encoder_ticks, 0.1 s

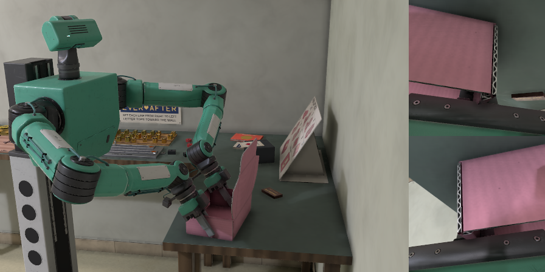R joints 82 36 -104 111 -140 70 -92, 619 -125 23, 58 1 -82, -2 100 0, 10. L joints 86 30 -109 110 -138 70 -84, 616 95 24, 58 0 -82, -2 100 -2, 10. Torso joints 587. Base. Camera 1065 -1329 714, -35 89 -29, 93 36 -1
2981,2460,861,3310,456,2839,998,10,3029,2395,805,3295,478,2844,1091,10,587,0,0,2048

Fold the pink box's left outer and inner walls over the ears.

2969,2462,853,3308,421,2832,1010,9,3019,2391,795,3297,434,2851,1113,9,586,0,0,2048
